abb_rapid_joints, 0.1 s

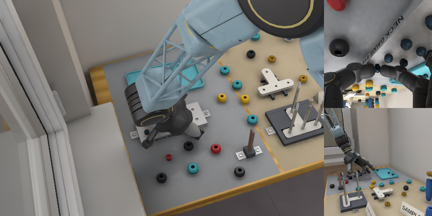R joints -41 42 4 109 -56 42 58, 614 340 805, 38 -35 -86, 81 58 13, 7, tips 0 -17 158, 30 94 176, 0 13 161, -30 95 176. Torso joints 448. Base. Camera -47 462 1715, 62 -6 -78, -19 -98 -8
MoveAbsJ [-41.4,42.4,3.6,109.3,-56.5,41.5,58.3], vmax, fine, tool0;
g_MoveTo 6.9;
Set_thumb [0.0,-16.8,158.3];
Set_index [30.3,94.4,176.2];
Set_middle [0.0,13.4,160.5];
Set_ring [-30.3,95.0,176.1];
Set_torso [447.8];
Set_base [0.0,0.0,0.0];

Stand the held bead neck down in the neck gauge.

MoveAbsJ [-41.5,42.5,3.6,109.3,-56.6,41.5,58.4], vmax, fine, tool0;
g_MoveTo 0.0;
Set_thumb [0.0,-9.1,154.1];
Set_index [30.3,94.5,176.1];
Set_middle [0.0,0.7,153.5];
Set_ring [-30.3,94.6,176.2];
Set_base [-0.1,0.0,0.0];
